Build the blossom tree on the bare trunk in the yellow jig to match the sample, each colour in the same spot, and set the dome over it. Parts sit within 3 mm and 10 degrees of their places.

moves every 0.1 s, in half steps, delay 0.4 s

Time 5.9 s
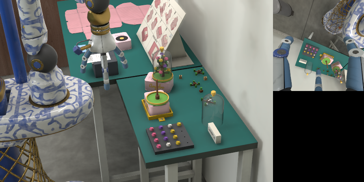C532 R462681574500600499487501599142t500418647i571541647m429541647e397607623

hold
B504503502
B513509508
B524517516
B531522520
B531523520
B525518517
B514510510
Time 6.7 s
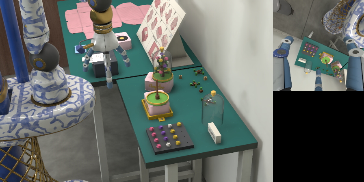C532 R466681578501600499486501599142t500418647i571541647m429541647e399607625

hold
hold
hold
hold
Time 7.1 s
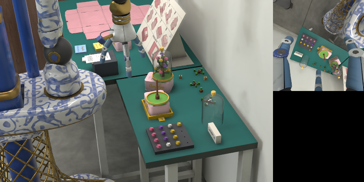C532 R479681593500600499480501598142t500418647i571541647m429541647e410607635

hold
hold
hold
R513508509500502500500t500501500i499500500m501500500
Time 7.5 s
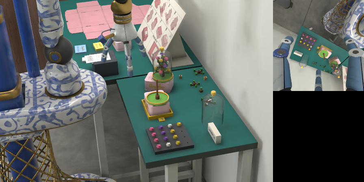C532 R479681593500600499480501598142t500418647i571541647m429541647e411607637

R529518520500504500500t500507500i494497500m506497500
R541526527500506500500t500512500i490494500m510494500
R546530532500508500500t500511500i490494500m510494500
R549532534500508500500t500509499i491495499m509495499
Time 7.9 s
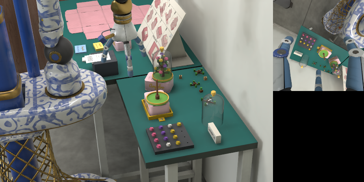C532 R479681593500600499481501598142t500418647i571541647m429541647e411607637

R549532534500508500500t500506500i491495500m509495500
R551532533500508500500t500505500i491494500m509494500
R549532534502508499500t500505500i490494500m510494500
R549532534501508497500t500507500i490494500m510494500
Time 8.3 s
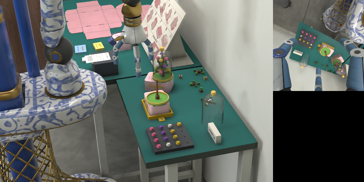C532 R488687599500600499485501599123t500430647i560535647m440535647e417607636

R548532533499508498500t500508500i490494500m510494500
R548532533499508498500t500508500i490494500m510494500
R549532534500508500500t500508500i490494500m510494500
R549530534502508499500t500508500i490494500m510494500
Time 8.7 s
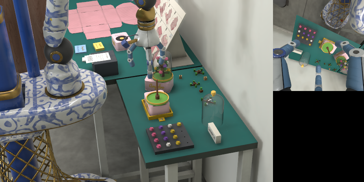C532 R499694606499600499491500600102t500437647i549528647m451528647e426608636

R549532534502508499500t500509500i489494500m511494500
R548532533499510498500t500510500i489494500m511494500
R548532533499508498500t500512500i489494500m511494500
R549530534501508497500t500512500i490494500m510494500
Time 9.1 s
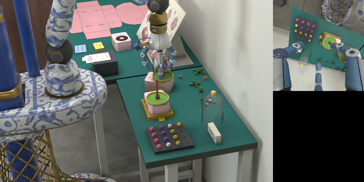C532 R511701614499600499497501600075t500448647i537521647m463521647e439611638

R551532533502508499500t500512500i495497500m505497500
R551532533500508500500t500512500i496498500m504498500
R549532534499508498500t500507500i498499499m502499499
R549532534499508498500t500505498i490494496m510494496
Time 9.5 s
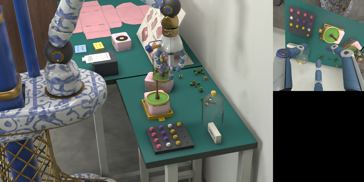C532 R520707620499600499503501600051t500460647i526515647m474515647e446613639

R548532533502508499500t500502500i499500500m501500500
R549532534502508499500t500503499i498499499m502499499
R549532534499508498500t500508498i493496497m507496497
R549532534499508498500t500503500i503501501m497501501
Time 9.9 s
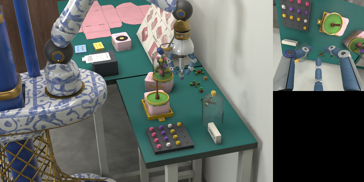C532 R531714627500600499509501600035t500472647i521512647m479512647e456619641

R548534533501508497500t500502499i498499499m502499499
R548534533501508497500t500498502i506504503m494504503
R548534533500508500500
R546540532500508500500
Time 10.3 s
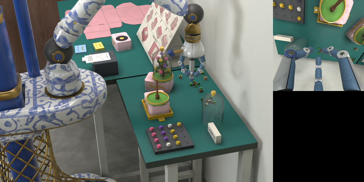C532 R541721634499600499515501599021t500478645i515509644m485509644e466626644

R540546528501506497500
R533552522501506497500i501500500m499500500
R528558518
R522562514500504500500
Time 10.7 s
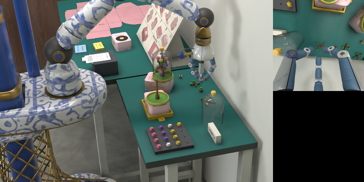C532 R552728640499600500521501598029t500477647i519511647m481511647e476635647

R516562510e521540512
R509550505501502497500
R504536503
R500520500
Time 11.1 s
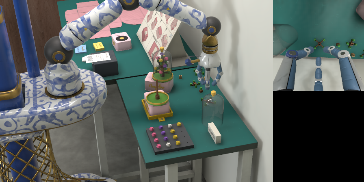C532 R559740645499600500524500597031t500476647i520512647m480512647e483645649

R500508500
R500502500
hold
hold
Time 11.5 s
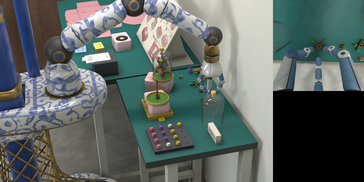C532 R560749646500600500526500597031t500476647i520512647m480512647e487651650

hold
R504502503
R504508505
R504516503
R501522502
R501526502
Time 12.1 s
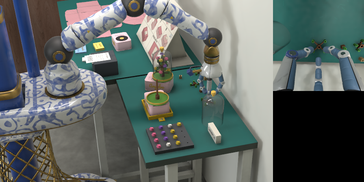C532 R560750646500600500525500597031t500476647i520512647m480512647e487652650

R500528500
R500522500
R500514500
hold
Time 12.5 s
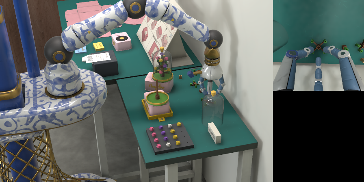C532 R561753647500600500525500597031t500476647i520512647m480512647e488654651

hold
Rt500503500i497498500m503499500
Rt500505500i495497500m505497500
Rt500506500
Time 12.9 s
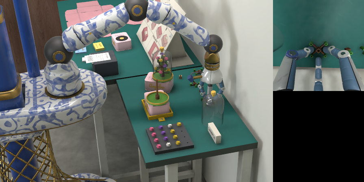C532 R561758647500600500525500597031t500476647i520512647m480512647e490657651

Rt500506500i495497500m505497500
Rt500506500i495497500m505497500
Rt500506500i495497500m505497500
Rt500501499i500500499m505497500
Rm505497500
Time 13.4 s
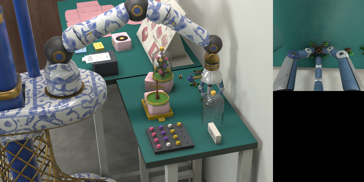C532 R561758647500600500525500597023t500480647i517509647m483510647e489657651

Rm505497500
Rm505497499
Rm506497500
Rt500504498i496497498m504498497
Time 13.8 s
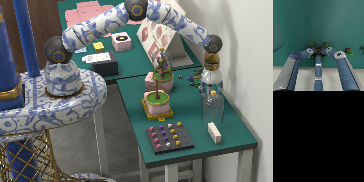C532 R561757646500600500526500597016t500482648i514509648m489507647e489656651

Ri495496498m502499498
Rt500505499i494496498m502499498
Rt500504499
Ri496496498
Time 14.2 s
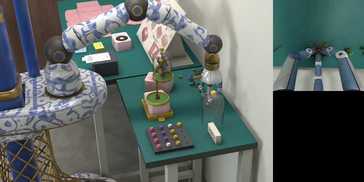C532 R561758647500600500525500597013t500482647i515510647m493504647e490657651

hold
R499498498
R492484497500498500500
R482464495500492500500
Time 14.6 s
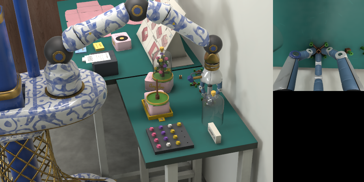C532 R561758647500600500525500597011t500484647i514509647m494503646e489657651

R457444489500482500500
R434436482500474500500
R420430480500470500500
R417426479499466503500
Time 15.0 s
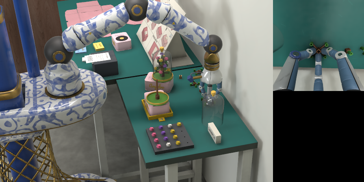C532 R560757646500600500525500597011t500484647i514509647m494503646e489655650

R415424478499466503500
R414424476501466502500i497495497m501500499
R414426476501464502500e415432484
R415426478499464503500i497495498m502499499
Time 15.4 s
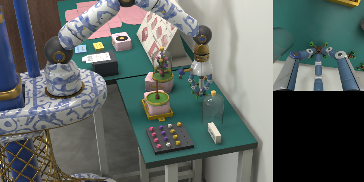C532 R549744644501600500509500600011t500484647i514509647m494503646e479639648

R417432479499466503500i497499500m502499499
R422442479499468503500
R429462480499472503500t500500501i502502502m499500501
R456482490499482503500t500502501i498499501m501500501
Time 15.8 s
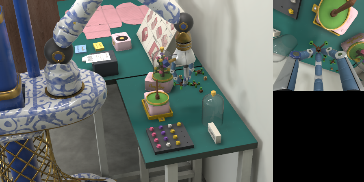C532 R531729639501600500483500599008t500485646i513507645m495503645e462622644

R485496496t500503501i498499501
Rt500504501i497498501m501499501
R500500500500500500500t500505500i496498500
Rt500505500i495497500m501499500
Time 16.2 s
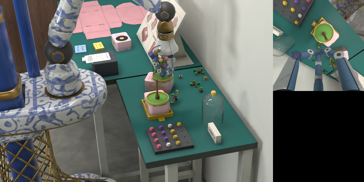C532 R514717635501600500461501592004t500487645i511506645m496502645e444613642

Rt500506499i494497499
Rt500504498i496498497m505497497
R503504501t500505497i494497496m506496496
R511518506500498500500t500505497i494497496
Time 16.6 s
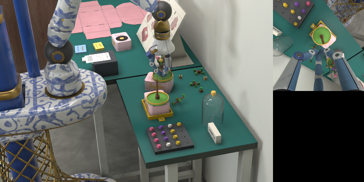C532 R512717635501600500459501591002t500490647i510505647m495503647e442612641

R524536513500496500500
R538560524500494500500
R549576530500492500500
R555586532500492500500t500498499i500500499m499500499
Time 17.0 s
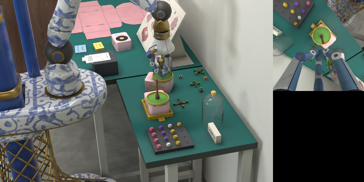C532 R513717635501600500458501591000t500492647i508504647m495503647e444613641

R555586532500492500500t500489500i508505500m489506500
R548582531502492499500t500487499i513508500m485509500
R541572525501492497500t500487500i511507500m486508500
R525552515t500493500
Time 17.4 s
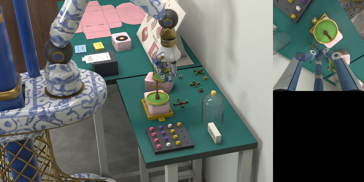C532 R521731640500600500454500589000t500492647i508504647m495503647e459620644

R512534507i503502500
R504516503
R501506502
R500502500500500500500
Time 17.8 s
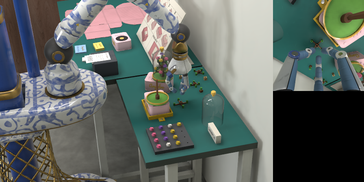C532 R531747646499600500449500586026t500478646i518510647m482511647e471630646

hold
hold
hold
R498512501
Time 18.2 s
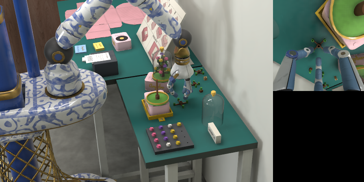C532 R532750646500600500449500586031t500477647i520512647m480512647e472631646

R498526501
R498532501
R498530501
R500522500
